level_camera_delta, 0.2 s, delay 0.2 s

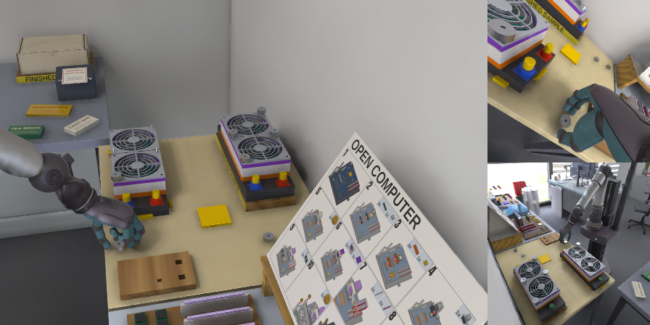R -252 828 958, 0 100 0, 97 0 26, 34, tips 15 23 124, 24 71 125, 6 72 126, -10 40 66, -22 39 60. Base. Camera 848, 1 54 84, 100 -2 0

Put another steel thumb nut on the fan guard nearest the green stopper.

R500504500500500500496t500505500i500495500m500493500r500500500l501500500 B500500500
